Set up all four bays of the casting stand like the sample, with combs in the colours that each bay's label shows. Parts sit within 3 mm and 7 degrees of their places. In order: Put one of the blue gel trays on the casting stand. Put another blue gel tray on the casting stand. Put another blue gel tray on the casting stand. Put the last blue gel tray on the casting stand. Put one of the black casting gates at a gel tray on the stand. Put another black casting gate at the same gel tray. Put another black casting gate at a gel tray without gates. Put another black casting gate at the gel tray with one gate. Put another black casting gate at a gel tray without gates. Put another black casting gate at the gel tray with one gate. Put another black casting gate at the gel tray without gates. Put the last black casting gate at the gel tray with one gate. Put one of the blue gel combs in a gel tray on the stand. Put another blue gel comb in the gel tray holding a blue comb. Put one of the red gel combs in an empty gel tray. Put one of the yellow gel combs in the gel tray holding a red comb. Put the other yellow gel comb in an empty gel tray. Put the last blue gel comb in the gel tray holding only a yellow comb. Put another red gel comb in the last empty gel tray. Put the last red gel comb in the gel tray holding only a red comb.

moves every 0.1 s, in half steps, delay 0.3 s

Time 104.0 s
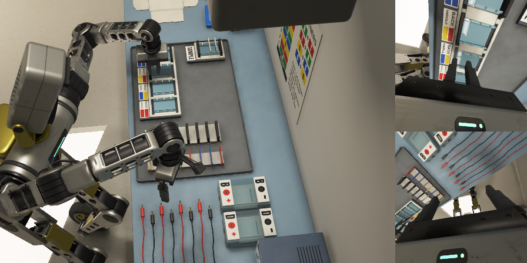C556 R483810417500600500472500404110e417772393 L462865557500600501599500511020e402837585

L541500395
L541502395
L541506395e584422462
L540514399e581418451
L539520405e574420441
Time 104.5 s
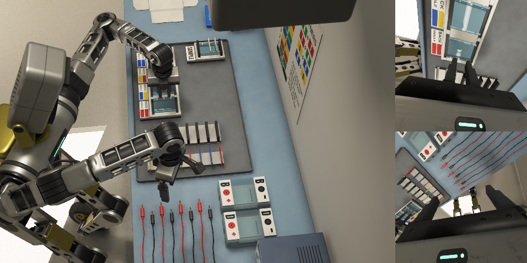C556 R483810417500600500472500404110e417772393 L473865530500600501599500511020e425822581

L532534418e566440439
L525542441e548456448
L517542466e531476464
L510532485e515490483
L503520495e505496494
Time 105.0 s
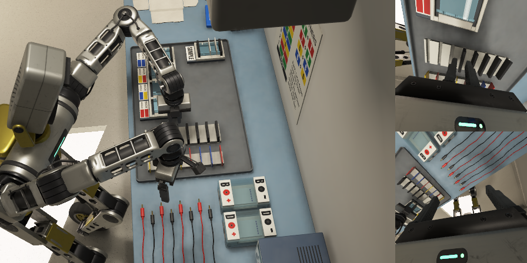C556 R483810417500600500472500404110e417772393 L481872507499600501599501511020e444803566

hold
hold
L502500501
hold
L500508500
L500522500
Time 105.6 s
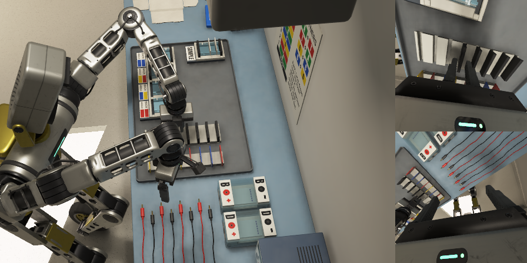C556 R483810417500600500472500404110e417772393 L483877505500600500599500511020e446802563

L501532498e506494492
L501532498e508492488
L500522500e506496492
L499512502e502496496
Le501498498
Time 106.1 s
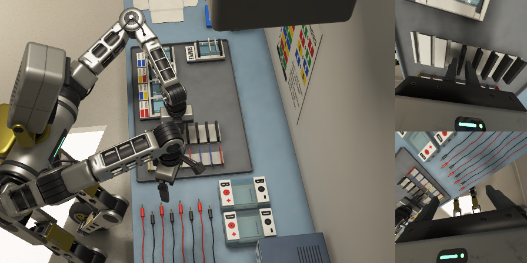C556 R483810417500600500472500404110e417772393 L483882505500600500599500511020e447801562

hold
L500500500
hold
L500500500500500500487
hold
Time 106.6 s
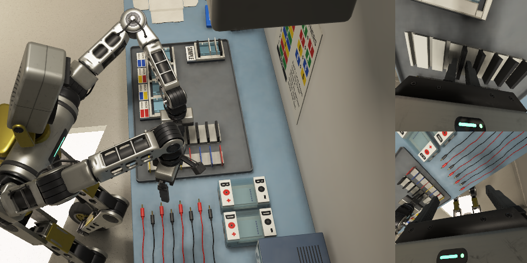C556 R483810417500600500472500404110e417772393 L483884505500600500599500511020e448801561

hold
hold
L500494500
L500480500500500500497
L500460504500500500505
L499440515
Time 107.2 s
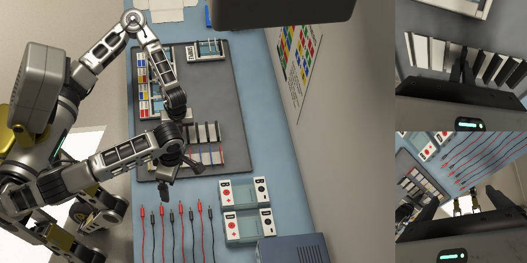C556 R483810417500600500472500404110e417772393 L483883505500600500599500511007e448801561

L498436539
L494448569
L494468593
L493486602
L492498606
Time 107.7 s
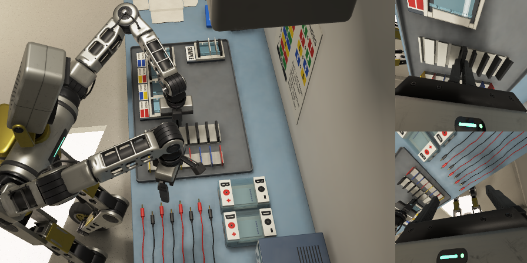C556 R483810417500600500472500404110e417772393 L482870513500600500599500511007e439801569

L492502606
L492502606
L493502606e452598516
L493502606e459580506
L491504607e462554503
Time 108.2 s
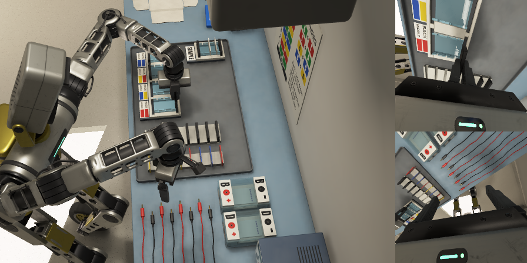C556 R483810417500600500472500404110e417772393 L480868541500600499599500511007e422826582

L491504603e464530504
L493506599e469514504
L495506589e473504504
L494510573e478498504
L495512554
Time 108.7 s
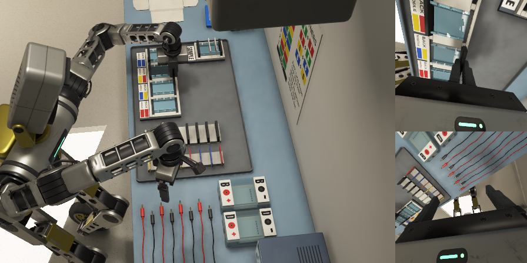C556 R483810417500600500472500404110e417772393 L478869568500600499599500511007e412839583

L500512531
L502508514
L500504504500500500500
hold
L500500500
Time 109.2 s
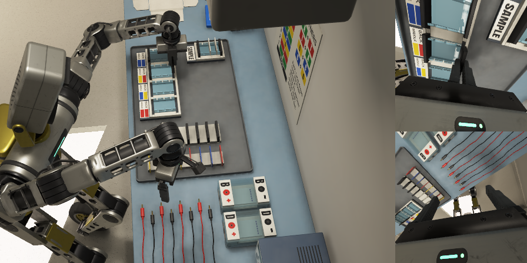C556 R483810417500600500472500404110e417772393 L477872580500600500599500511007e409840584

hold
L500506500
L500516500
L498524499
L498528499
L498526499
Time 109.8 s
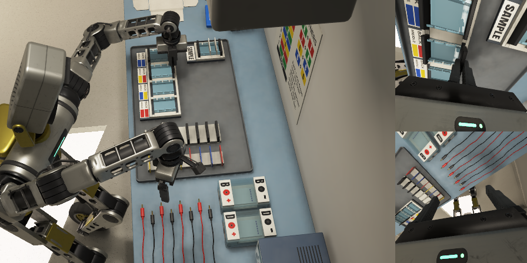C556 R483810417500600500472500404110e417772393 L477873580500600500599500511007e408840584

L500524500
L500518500
L500514500
L500508500
L500504500
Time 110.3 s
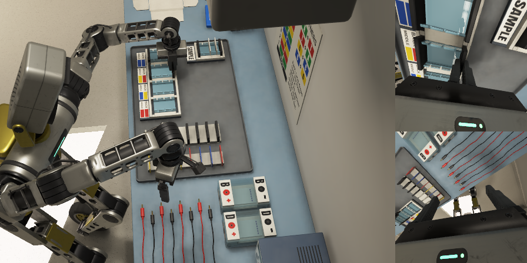C556 R483810417500600500472500404110e417772393 L476880580500600500599500511007e406842584

hold
hold
hold
L500500500500500500513
hold
hold
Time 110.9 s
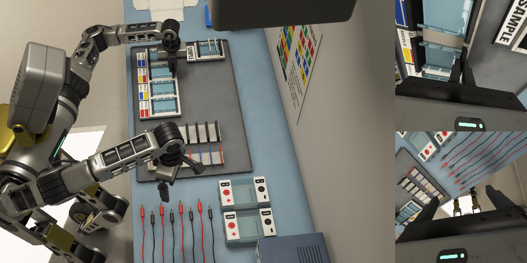C556 R483810417500600500472500404110e417772393 L476881580500600500599500511007e406842584

hold
L500492500
L500478500
L502458492
L505436480
L509432455
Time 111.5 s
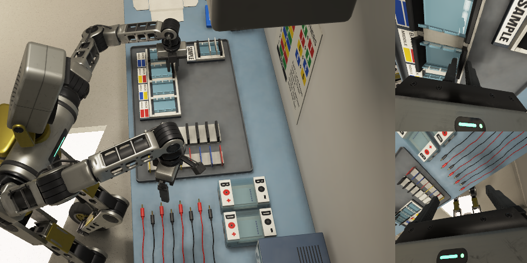C556 R483810417500600500472500404110e417772393 L476879580500600500599500511020e407842584

L515448425
L519472404
L521490396
L522498395
L520500394
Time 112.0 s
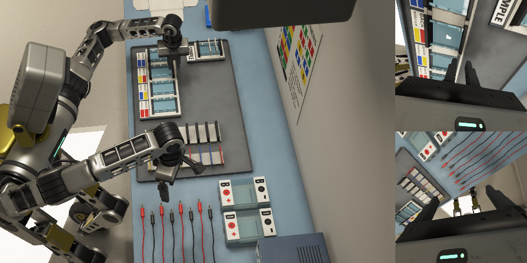C556 R483810417500600500472500404110e417772393 L480865565500600500599500511020e414834584

L520502394
L523502393e558432473
L523504393
L523508393
L521514396
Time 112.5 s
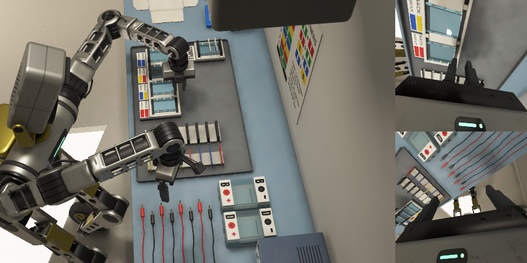C556 R483810417500600500472500404110e417772393 L485865537500600501599500511020e428817579

L521524401
L517534417e554460442
L512542441e540472451
L508540466e526482466
L505530485e514490480
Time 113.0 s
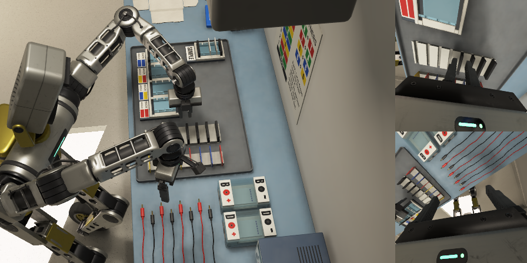C556 R483810417500600500472500404110e417772393 L490870510500600501599500511020e445802565

L503518495e504494491
hold
hold
hold
hold
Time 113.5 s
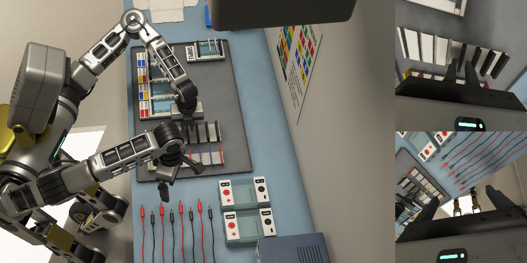C556 R483810417500600500472500404110e417772393 L492877506500600500599500511020e449800559

L502516501
L502530501
L500534500e511498488
L501528498e509492487
L500516500e504494491
L500508500
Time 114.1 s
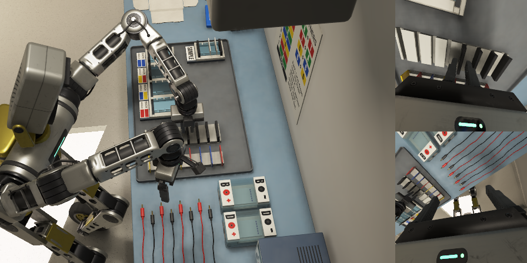C556 R483810417500600500472500404110e417772393 L492881506500600500599500511020e450800558

L500502500
hold
L500500500500500500486
hold
hold
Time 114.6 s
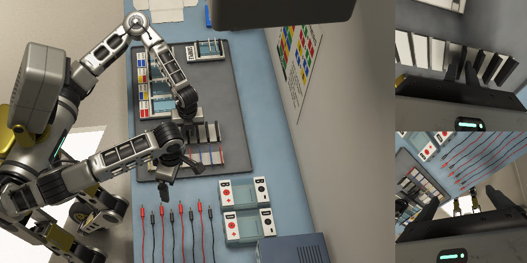C556 R483810417500600500472500404110e417772393 L492884506500600500599500511020e451799557

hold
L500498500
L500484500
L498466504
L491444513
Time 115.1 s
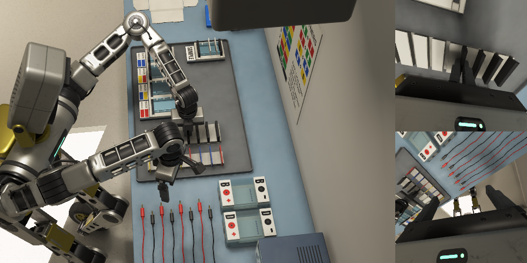C556 R483810417500600500472500404110e417772393 L492884506500600500599500511007e451799557

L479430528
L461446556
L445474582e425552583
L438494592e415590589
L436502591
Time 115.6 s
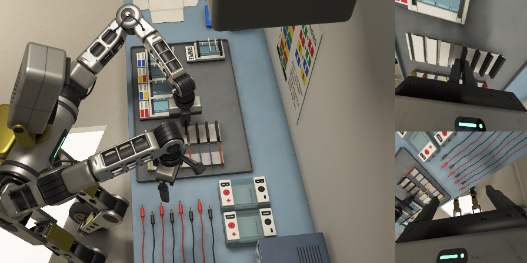C556 R483810417500600500472500404110e417772393 L487870512500600500599500511008e441798566

L439502586
L443502583e423658528
L443504581e428636506
L443504583e424594500
L447504579e420548502
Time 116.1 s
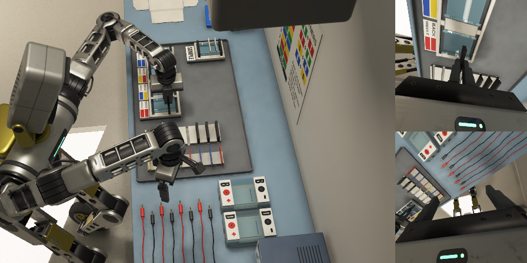C556 R483810417500600500472500404110e417772393 L471869535501600498599499510007e419832583

L452506570e423516506
L461506556e435502505
L474508538
L487508521
L496506509
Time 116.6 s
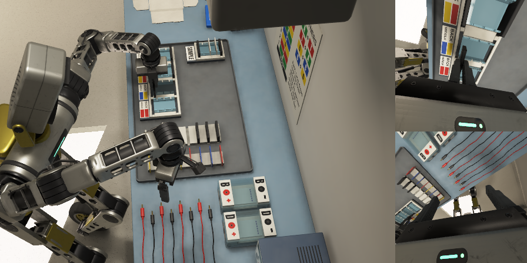C556 R483810417500600500472500404110e417772393 L458871554500600499599500511007e399846583

hold
L500500500
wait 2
L499508502
L500516504
L501520503
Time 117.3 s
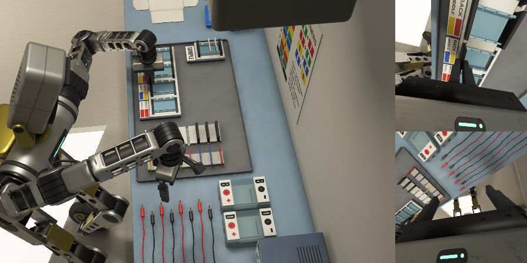C556 R483810417500600500472500404110e417772393 L456872557500600500599500511007e396847583

L502520501
L500520500
L500518500
L500514500
L500510500
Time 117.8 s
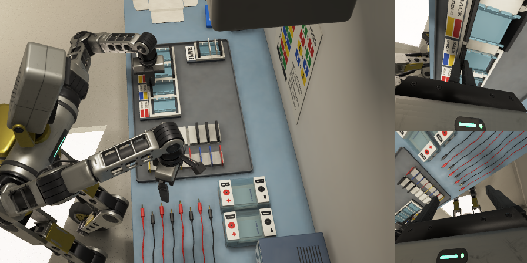C556 R483810417500600500472500404110e417772393 L456876557500600500599500511007e394849582

hold
hold
hold
L500500500
hold
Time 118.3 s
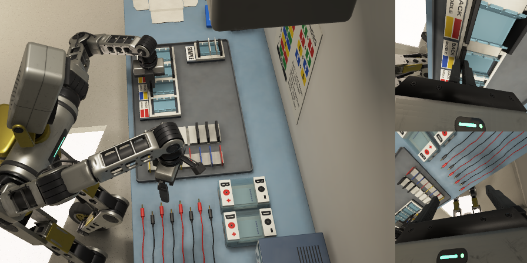C556 R483810417500600500472500404110e417772393 L456879557500600500599500511007e393849582

hold
hold
L500500500500500500513
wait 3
L500496500
L500484500
L505466494
L519444480
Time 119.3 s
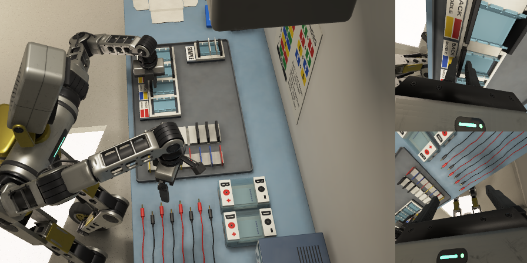C556 R483810417500600500472500404110e417772393 L456879557500600500599500511020e393849582

L535438462
L553454439
L565476423
L571492417
L571498417
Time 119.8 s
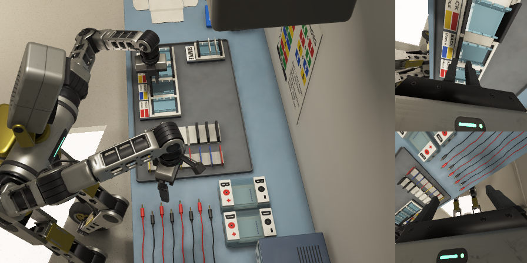C556 R483810417500600500472500404110e417772393 L462867551500600500599500511020e407840584

L573502418
L574504416
L574506416
L571512417
L566524421e574440423
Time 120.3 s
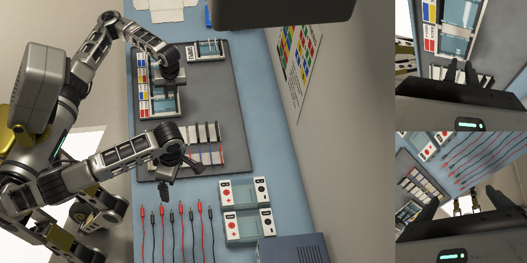C556 R483810417500600500472500404110e417772393 L481865530499600501599501511020e431814577

L559534431e563450424
L545540451e546466436
L529542470e532484454
L515534488e516494477
L506522496e508502493
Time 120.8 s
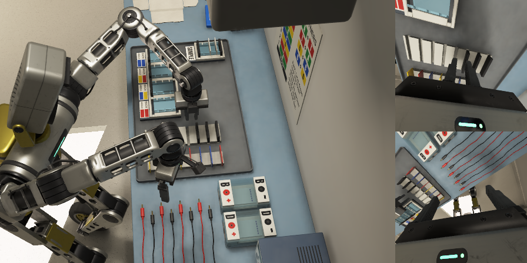C556 R483810417500600500472500404110e417772393 L498870509499600501599501511020e450799558

L500512500
L500504500
hold
hold
L500514500
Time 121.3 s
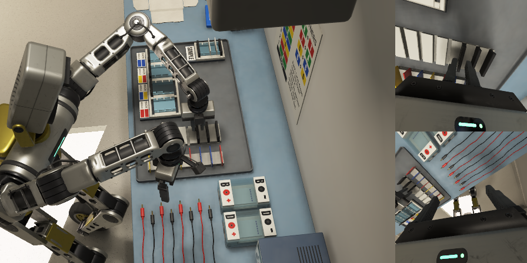C556 R483810417500600500472500404110e417771393 L501877507500600500599500511020e452798555

L500528500
L500534500e509498487
L502528501e507494486
L500516500
L500508500500498500500
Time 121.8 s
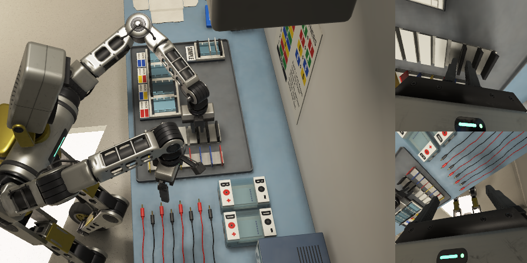C556 R483810417500600500472500404110e417771393 L501882507500600500599500511020e453799554

hold
hold
L500500500500500500486
hold
hold
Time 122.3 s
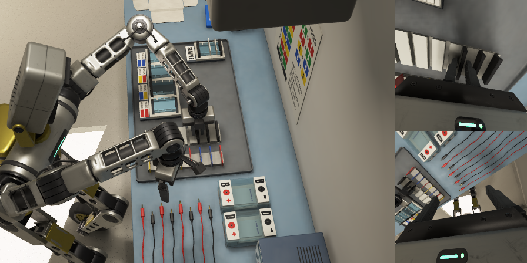C556 R483810417500600500472500404110e417772393 L501884507500600500599500511020e454799553

hold
L500498500
L500486500
L499470502
L495446511
L488432528
